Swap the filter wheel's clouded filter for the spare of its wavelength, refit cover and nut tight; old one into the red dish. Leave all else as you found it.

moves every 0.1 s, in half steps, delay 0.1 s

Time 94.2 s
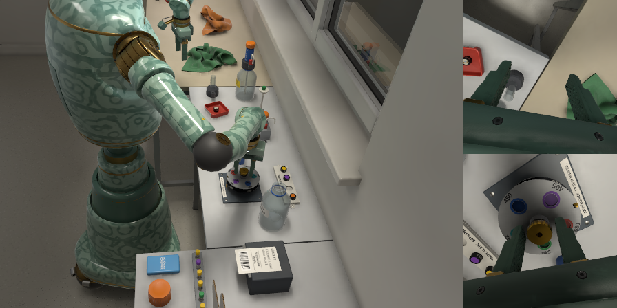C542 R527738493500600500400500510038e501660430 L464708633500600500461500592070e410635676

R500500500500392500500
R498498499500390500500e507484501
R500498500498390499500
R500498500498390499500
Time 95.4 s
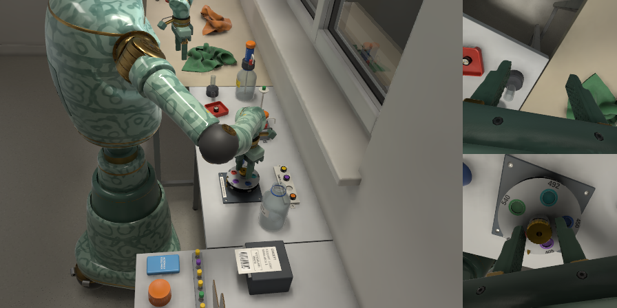C542 R527738493500600500572500431038e504655431 L464708633500600500461500592070e410635676

R500498500500390500500
R498500499500390500500
R500500500498390499500
R500500500498390499500
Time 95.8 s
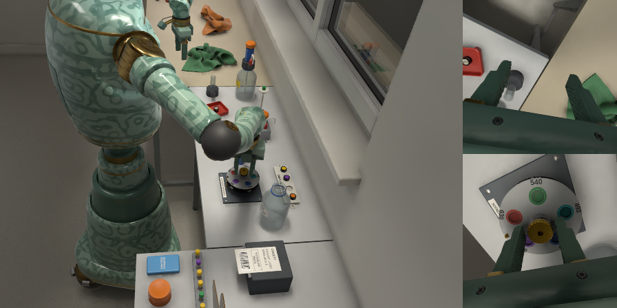C542 R527738493500600500600500507038e505652431 L464708633500600500461500592070e410635676

R500498500500390500500
R500498500500390500500
R500500500498390499500e509486505
R500500500498390499500
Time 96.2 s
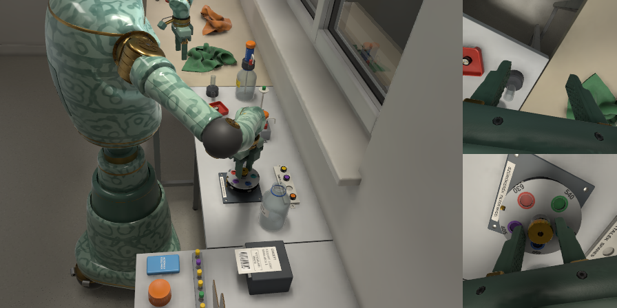C542 R527738493500600501562499578038e506651431 L464708633500600500461500592070e410635676

R500498500497390500500
R497500500497390500500
R498500499500390500500
R500498500500398500500
